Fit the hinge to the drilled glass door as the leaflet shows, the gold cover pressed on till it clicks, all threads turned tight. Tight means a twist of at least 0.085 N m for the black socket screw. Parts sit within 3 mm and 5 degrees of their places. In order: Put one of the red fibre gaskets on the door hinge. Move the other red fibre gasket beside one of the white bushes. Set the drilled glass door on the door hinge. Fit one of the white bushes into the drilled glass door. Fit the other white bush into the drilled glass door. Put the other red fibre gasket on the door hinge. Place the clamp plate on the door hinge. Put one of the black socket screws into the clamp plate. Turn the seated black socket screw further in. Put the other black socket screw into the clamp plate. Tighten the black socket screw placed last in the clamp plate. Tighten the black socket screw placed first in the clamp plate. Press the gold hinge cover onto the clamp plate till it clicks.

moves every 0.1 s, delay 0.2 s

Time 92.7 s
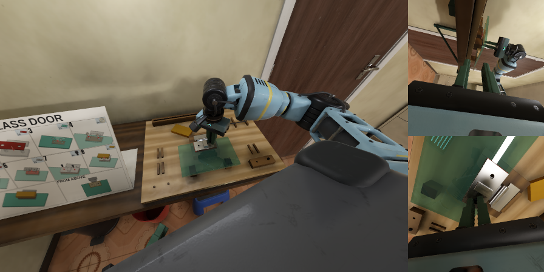C548 R510606341500600500415500553008e586561330 L471618271540499592499400499024e394600170 E473548

hold
hold
R501501500
R501502500
hold
R500502500
hold
hold
hold
R500501500
hold
R500501501
R500502501
R500502500
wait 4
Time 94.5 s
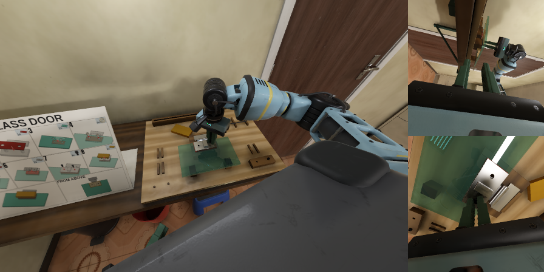C548 R510606341500600500416500554008e586561330 L471618272540499592499400499024e394600170 E473548

hold
R499502499
hold
R500503500
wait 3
R500502500
R501502500
hold
hold
R501503500
hold
hold
R500503500
R500502500
R500502501
R500502502
R500503501
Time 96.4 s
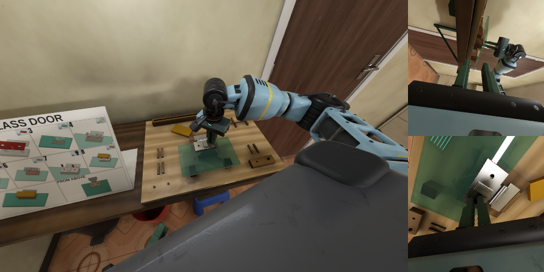C548 R510606341500600500415500553008e586561330 L471618271540499592499400499024e394600170 E473548

hold
hold
hold
R500502500
R499502500
R498502499
R499503500
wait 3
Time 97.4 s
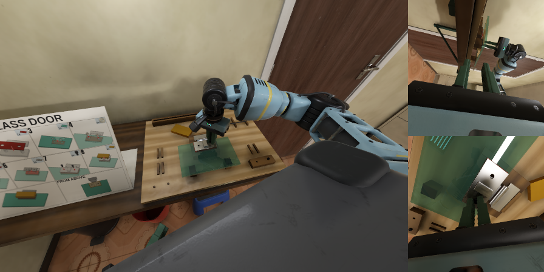C548 R510606341500600500416500553008e585561330 L471618272540499592499400499024e394600170 E473548

hold
R500502500
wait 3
R500501500
hold
R500502500
R500502499
hold
R499502499
R499502500
hold
R499501501
hold
R500502501
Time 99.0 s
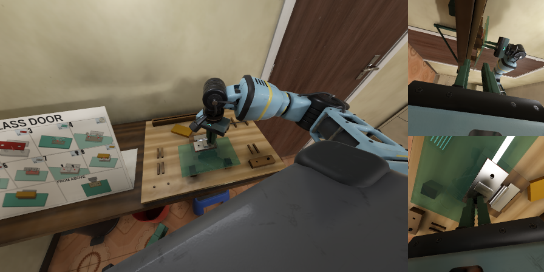C548 R510606341500600500416500553008e585561330 L471618272540499592499400499024e394600170 E473548

R501501501
hold
R501502501
R502502500
hold
R502502499
R501502498
hold
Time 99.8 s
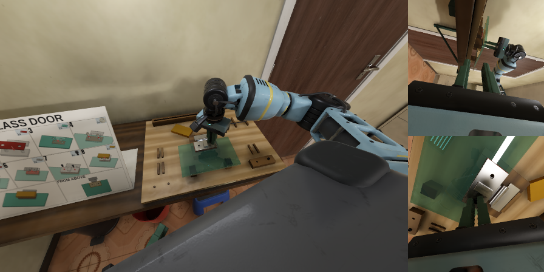C548 R510606341499600500415499553008e586561329 L471618271540499592499400499024e394600170 E473548

hold
R500501497
R499502497
hold
R498502498
R499501499
R499501500
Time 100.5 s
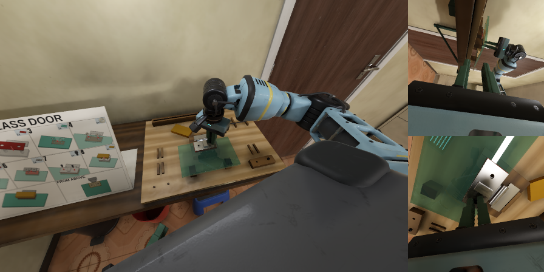C548 R510606341500600501416499554008e586561329 L471618271540499592499400499024e394600170 E473548

R499502501
hold
R500501501
hold
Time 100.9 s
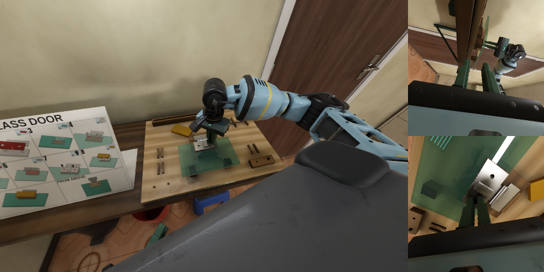C548 R510606341500600500415500553008e585561330 L471618272540499592499400499024e394600170 E473548

hold
R500502501
hold
R499502503
R500501503
R500501504
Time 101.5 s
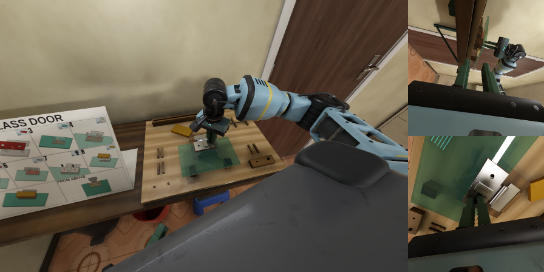C548 R510607341500600500415500553008e586561330 L471618272540499592499400499024e394600170 E473548

R500502503
R500501502
R500501501
R501500500500500500500
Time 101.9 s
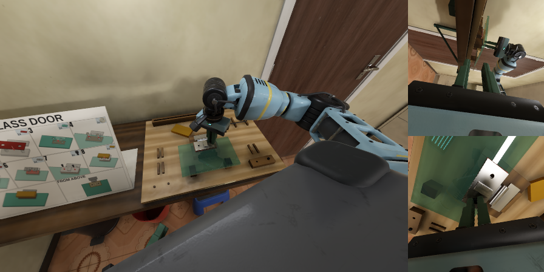C548 R510607342500600499415500553008e585561330 L471618272540499592499400499024e394600171 E473548

R501499499
R501498499
hold
R501499499
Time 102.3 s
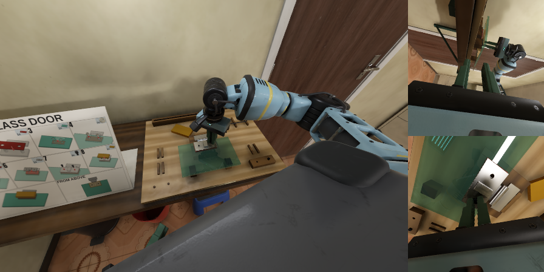C548 R510606341500600499415500553008e586561329 L471618271540499592499400499024e394600170 E473548

R500501499
R500502499
R501504499
hold
R500503499
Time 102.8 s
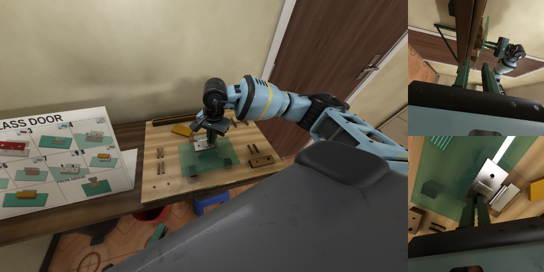C548 R510607341500600500415500553008e586561330 L471618272540499592499400499024e394600170 E473548

R501502500
hold
R502502500
hold
R503501501
R504502501
R505502501
hold
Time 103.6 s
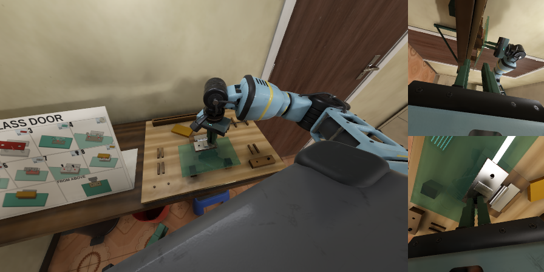C548 R510606341499600499415500553008e586561329 L471618271540499592499400499024e394600170 E473548

R504502500
R502502500500501500500
R501502500
R501502500500500501500
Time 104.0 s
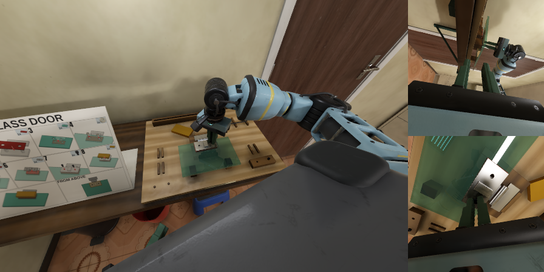C548 R510606341499600499415499553008e587561329 L471618271540499592499400499024e394600170 E473548

hold
R501502500501500501500
R497502500
R496500500
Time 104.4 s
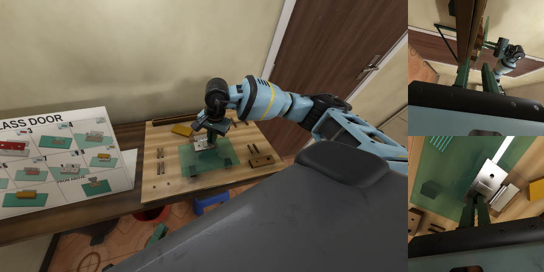C548 R510607341497600500415498553008e587561329 L471618271540499592499400499024e394600170 E473548

R497499501
R498498501
R499499501
R499500501
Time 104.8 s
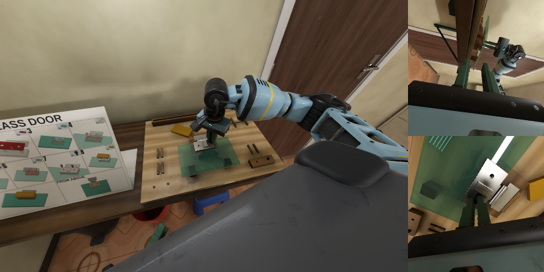C548 R509606341498600500416498553008e586561329 L471618271540499592499400499024e394600170 E473548

R499501501
R499502501
R499503501
hold
R500502500
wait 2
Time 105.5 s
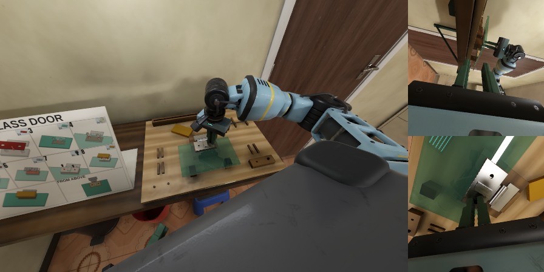C548 R510607342497600500415498553008e587561329 L471618272540499592499400499024e394600171 E473548

R501501500
hold
R501502500
R502502500
R504502500
hold
R505502499
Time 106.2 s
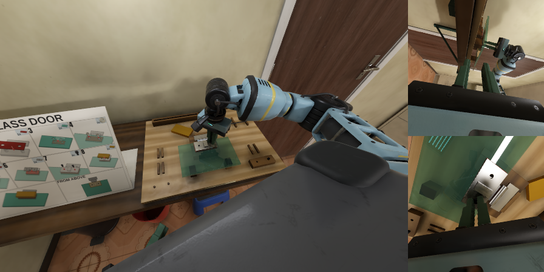C548 R510607341497600500416497553008e588561329 L471618272540499592499400499024e394600170 E473548

R504501499
R503499499
R501498499
R500499500
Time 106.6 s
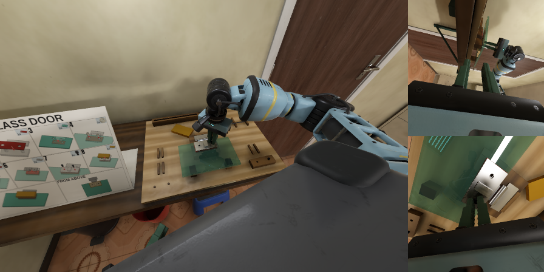C548 R510606341496600501415496553008e589561328 L471618271540499592499400499024e394600170 E473548

R500500500
R501501500
R501503500
R501504500
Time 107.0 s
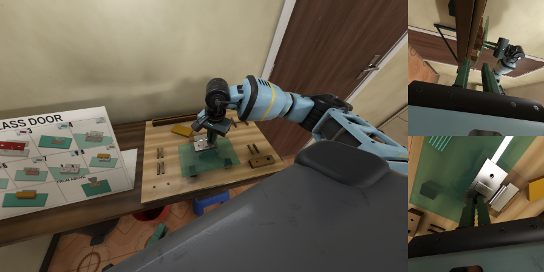C548 R510607341497600500416497553008e587561329 L471618271540499592499400499024e394600170 E473548

hold
R500503500
hold
R500502500
hold
R500502499
hold
R501502498
hold
